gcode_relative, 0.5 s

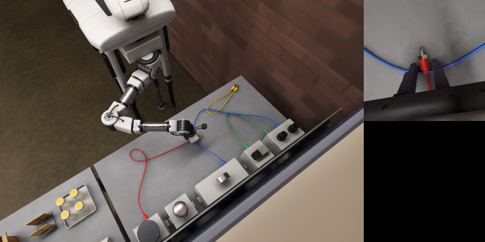R 655 30 27, 5 34 -94, 99 -15 -1, 28. Base. Camera 1042 -269 1177, -40 22 -89, 55 83 -5

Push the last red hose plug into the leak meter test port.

G91 G1 X0.3 Y2.5 Z-8.8
